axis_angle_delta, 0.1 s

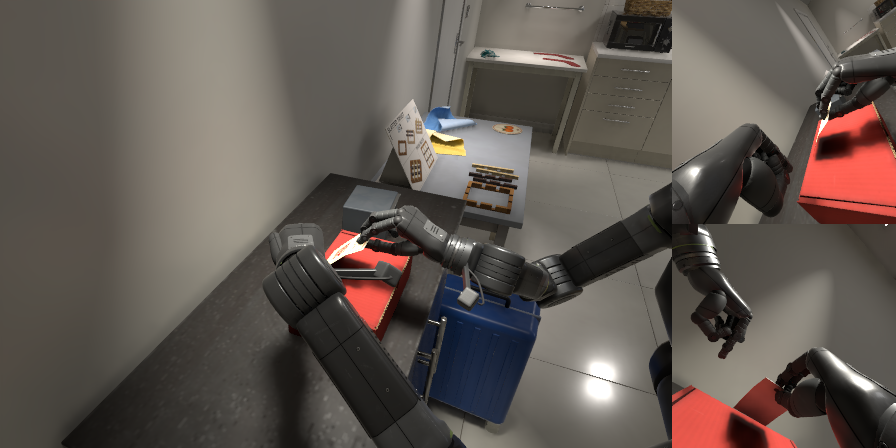R 550 0 152, 88 -1 -47, 47 -2 88, 0, tips 15 43 124, 23 54 125, 6 54 125, -10 43 55, -22 42 51. L 610 115 154, 23 -41 -88, -44 77 -47, 0, tips 21 -44 80, 17 -48 125, 7 -44 75, -10 -40 66, -22 -39 60. Base. Camera 368 601 587, 31 -78 -54, -92 -38 2

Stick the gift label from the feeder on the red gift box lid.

right position: -0.8 0.0 -1.6; gripper: 0.0; thumb: 0.1 1.4 -0.5; index: -0.2 -0.9 -0.3; middle: 0.0 -0.7 -0.4; ring: 0.0 -0.1 0.0; little: 0.0 0.0 0.0
left position: 0.1 -2.6 -0.5; rotation: 0.08 -0.82 0.57 0.1; thumb: 0.0 0.0 0.0; index: 0.0 0.0 0.0; middle: 0.0 0.0 0.0; ring: 0.0 0.0 0.0; little: 0.0 0.0 -0.1
base: 0.0 0.0 0.0
